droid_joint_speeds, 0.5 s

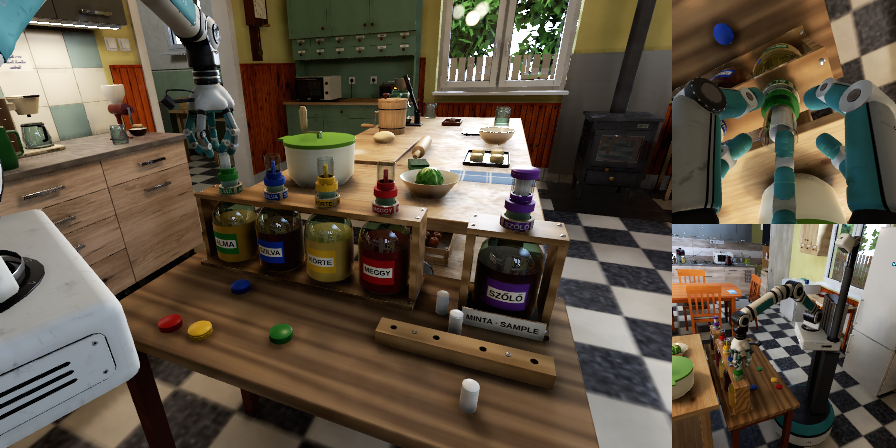R joints -42 44 65 0 70 10, 558 452 317, 0 0 -100, 85 53 0, 42, tips 0 -41 147, 39 -12 146, 24 33 146, -3 5 145, -39 -13 147. Torso joints 693. Base. Camera 117 -390 491, 65 65 -40, 69 -72 -3

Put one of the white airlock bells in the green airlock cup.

[0.00, -0.03, -0.05, 0.00, 0.07, 0.00, 0.69, 0.000, 0.000, 0.000, 0.000, 0.000, 0.000, 0.000, 0.000, 0.000, -0.009, 0.006, 0.004, 0.000, 0.000, 0.000, 0.000, 0.000, 0.000, 0.000]
